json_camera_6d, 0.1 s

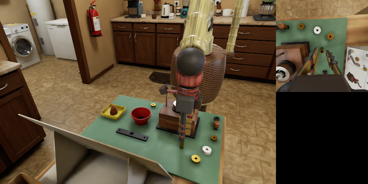R 167 151 653, 6 86 51, -42 48 -77, 30. Camera 1399, -5 -86 -51
{"arm": {"position": [0.167, 0.151, 0.653], "rotation": [0.905, 0.172, -0.389, -0.421, 0.483, -0.767], "gripper": 0.030}}

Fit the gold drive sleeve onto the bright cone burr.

{"arm": {"position": [0.168, 0.154, 0.654], "rotation": [0.905, 0.172, -0.389, -0.421, 0.482, -0.768], "gripper": 0.030}}
